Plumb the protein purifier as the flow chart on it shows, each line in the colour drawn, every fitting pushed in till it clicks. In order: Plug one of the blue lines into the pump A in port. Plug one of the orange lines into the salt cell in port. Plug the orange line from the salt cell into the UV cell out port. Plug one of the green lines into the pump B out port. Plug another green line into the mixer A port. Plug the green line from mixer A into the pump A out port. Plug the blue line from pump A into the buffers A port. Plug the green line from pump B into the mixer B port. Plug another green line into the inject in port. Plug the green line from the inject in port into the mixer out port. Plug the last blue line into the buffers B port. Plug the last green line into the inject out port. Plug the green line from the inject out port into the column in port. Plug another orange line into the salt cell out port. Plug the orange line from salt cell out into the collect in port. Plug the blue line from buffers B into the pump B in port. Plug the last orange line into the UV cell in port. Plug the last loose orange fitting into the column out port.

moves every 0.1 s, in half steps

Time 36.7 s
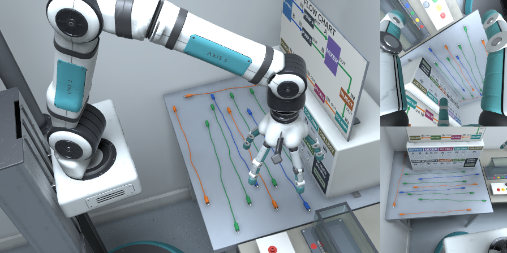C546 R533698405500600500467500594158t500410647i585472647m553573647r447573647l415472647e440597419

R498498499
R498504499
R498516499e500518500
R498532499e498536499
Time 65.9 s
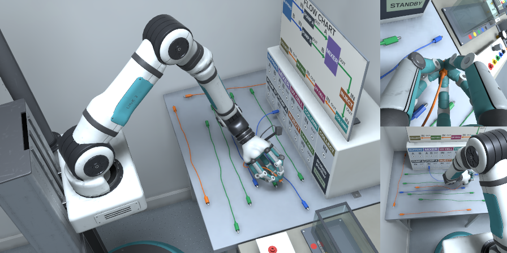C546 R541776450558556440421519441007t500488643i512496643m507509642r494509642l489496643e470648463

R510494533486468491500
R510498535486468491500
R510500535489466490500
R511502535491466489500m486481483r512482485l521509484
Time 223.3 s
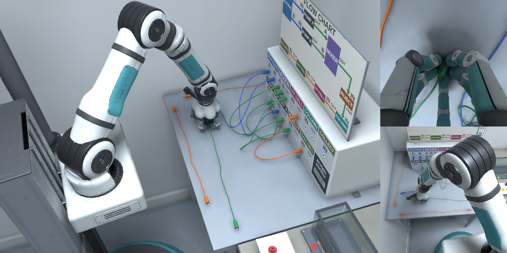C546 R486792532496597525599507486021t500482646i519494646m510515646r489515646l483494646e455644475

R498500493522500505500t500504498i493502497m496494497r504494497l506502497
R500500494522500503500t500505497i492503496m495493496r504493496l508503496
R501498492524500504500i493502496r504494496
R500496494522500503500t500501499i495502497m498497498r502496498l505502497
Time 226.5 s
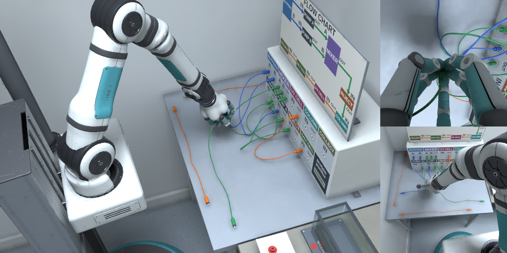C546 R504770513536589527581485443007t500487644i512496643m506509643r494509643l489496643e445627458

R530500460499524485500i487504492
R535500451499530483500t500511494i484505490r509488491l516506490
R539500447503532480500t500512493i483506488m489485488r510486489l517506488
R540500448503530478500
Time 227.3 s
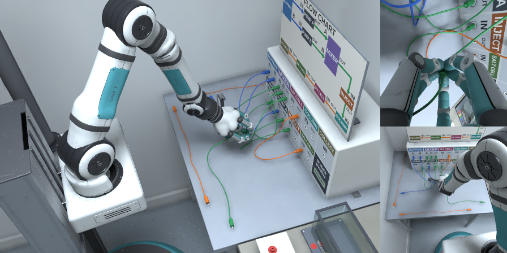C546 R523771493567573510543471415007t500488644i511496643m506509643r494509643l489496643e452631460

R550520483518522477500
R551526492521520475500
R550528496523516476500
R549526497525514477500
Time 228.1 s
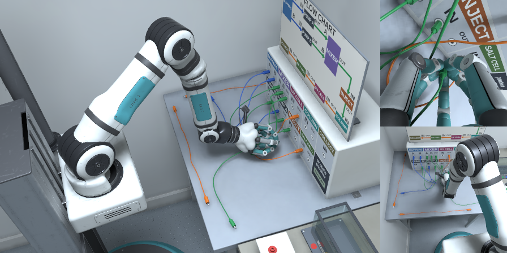C546 R545782491589543513515497401007t500488644i511496643m506509643r494509643l489496644e472655469

R531510502532504481500t500515490i479507484m487481484r512483485l522507484
R527506503533502484500
R525504502532500485500t500511493i484505489m490486489r509487490l516506489
R520504503530500487500
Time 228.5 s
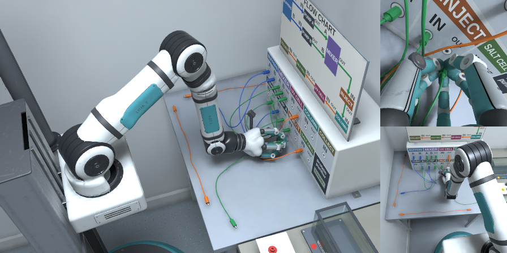C546 R552783492594528519514520403007t500488644i511496644m506509643r494509643l489496644e478666469

R513502500522500490500
R508500501513498492500
R504498499506498496500
hold
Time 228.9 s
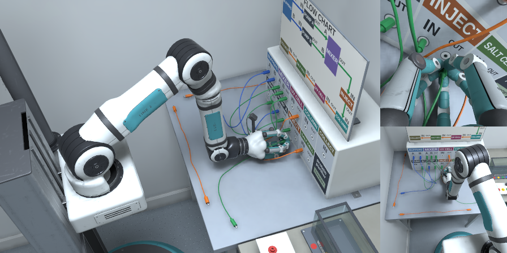C546 R555784493595520523516530406007t500488644i512496644m506509643r494509643l489496644e481671469

hold
hold
hold
hold
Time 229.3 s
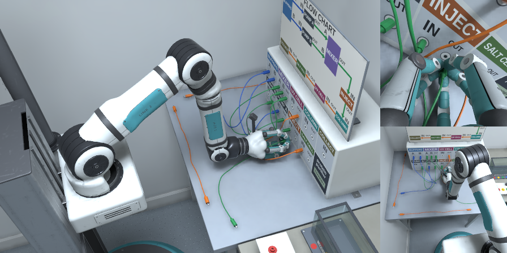C546 R555784493595520523516530406007t500488644i512496644m506509643r494509643l489496644e481670469

R507498498503496497500
R515498501504494495500
R515498501501496496500
R513496500501498498500
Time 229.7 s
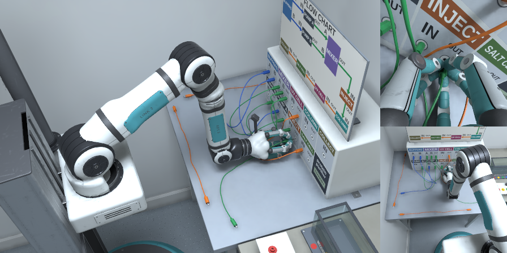C546 R557784493595518526520531407007t500488644i512496644m506509643r494509643l489496644e483672468

R510496501
R508498501
Rt500513492i481506487m488483487r511484488l519507487
Rt500515490i479507484m487481484r512482485l522507484
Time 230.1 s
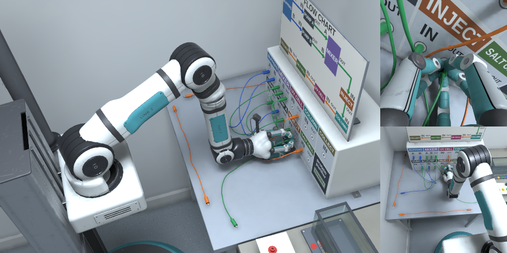C546 R558784494595517526520531407007t500488644i511496643m506509643r494509643l489496644e483673467

Rt500517488i476508481m485479481r514480482l524508481
hold
Rt500520485i472509476m483476476r516477477l528510476
R503498499501500498500t500525481i467511469m479471468r520472470l534511468
R504498499t500525480i466511468m479471467r520472469l534512467
R504500499501500498500
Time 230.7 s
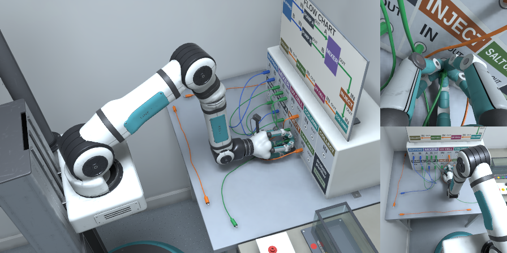C546 R559784494595517526520531407006t500488643i511497643m506509643r494509642l489496643e483673467

R506500500m479471467r520472469l534512467
R510500501501500498500
R512500502
R516500503
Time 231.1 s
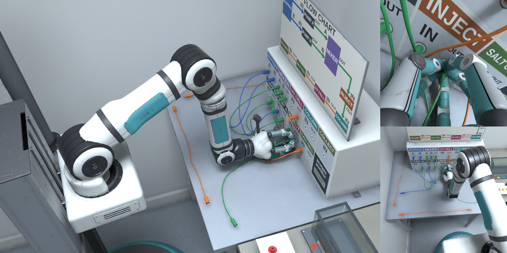C546 R559784494595515526521531407006t500488643i511497643m506509643r494509642l490496643e484674467

R520500504
R522500505
R523500506
hold
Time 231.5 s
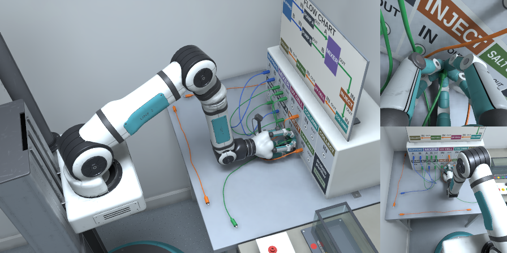C546 R561784494595515526521531407006t500488643i511497643m506509643r494509642l490496643e484675467

R518502504
hold
hold
R508500501
R503498499m479471468l534511468
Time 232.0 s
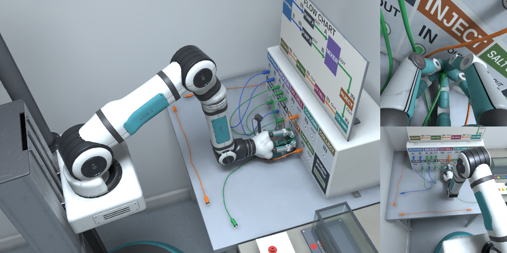C546 R560784494595515527521531407006t500488643i511497643m506509643r494509642l490496643e484675467

R501498498t500517488i475508480m485478479r515479480l526509479
R499498497t500502498i494502495m497495495r503495496l507502495
Rt500491503i509497503m506508503r494508503l491497503
R499498497t500489503i511496503m508510503r492510504l489497503
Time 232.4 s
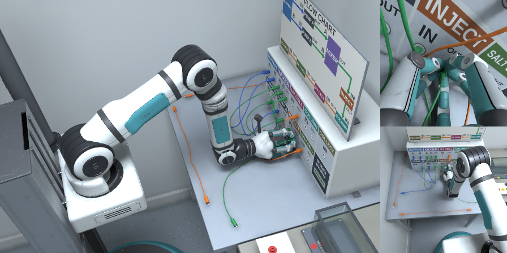C546 R560784494595515527521531407010t500486644i513496643m507510643r493510643l488495644e484674467

R497498497t500489503i511496504m508511504r492511504l488497503
R495498496t500493502i506498502m504506502r496506502l490498502
R492498497i504499502m501501501r499501501l493499502
R489498496t500498501
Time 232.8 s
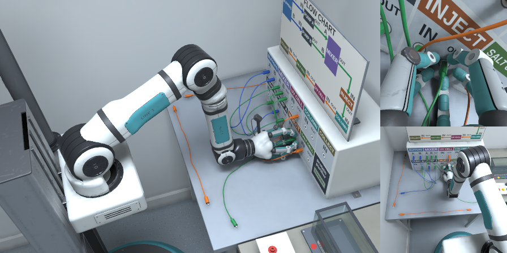C546 R560784494595516526521531407032t500476647i522493646m514519647r486519647l476492647e484674467

R483496494t500503499i497501499m498497498r503496498l504501499
R479496493t500508496i490503495m494492495r506492495l512503495
R484496492499500504500t500509496i488504494m494492495r506491495l513504494
R489494494497500509500i492503496r504494497
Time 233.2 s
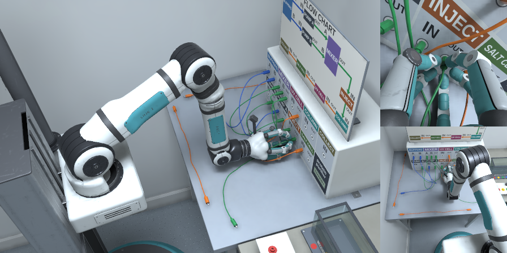C546 R556784493595517526520531407017t500482644i515495643m509513643r491512643l484495644e483672468

R491490497494500517500t500496503i506498504m504505504r496506504l495498503
R487486496492502525500
R483482494492502531500i508497504
R477480492491502533500m502503501r498503501
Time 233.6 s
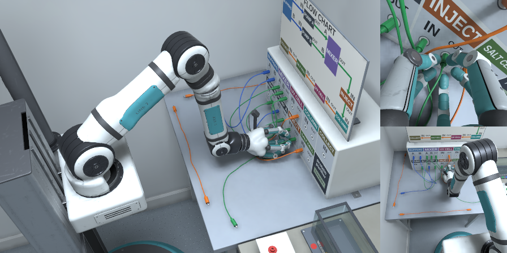C546 R554782492592531525516529405025t500479646i519494646m512516646r488516646l481494646e478661465

R471476486491506533500t500499500
R461472483492510531500
R447464474492514525500
R435456466491520520500
